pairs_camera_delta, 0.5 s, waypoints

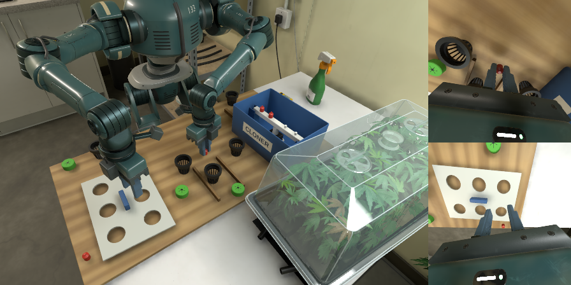R -197 108 639, -1 73 68, 75 46 -48, 34. L -30 24 883, 0 72 69, 67 -52 54, 15. Base. Camera 681, 1 -73 -68

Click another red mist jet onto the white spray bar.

R: position x=+0 y=+0 z=+0 | L: position x=+100 y=-65 z=-47 rotation rx=+0.2 ry=+0.0 rz=+0.1 grip=-15 | base forward=+0 left=+0 turn_left=+0.0
